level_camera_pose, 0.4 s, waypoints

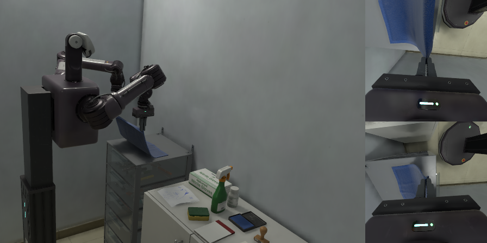R -160 646 1796, 0 100 1, -81 1 -59, 4. L -348 645 2032, 0 100 -1, -81 0 -59, 4. Camera 916, 3 31 95, 100 -9 0
R460661699500600501419501441004 L413661758500600499419500441004

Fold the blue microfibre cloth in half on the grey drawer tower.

R460662699500600500419501441004 L413662758500600499419500441003
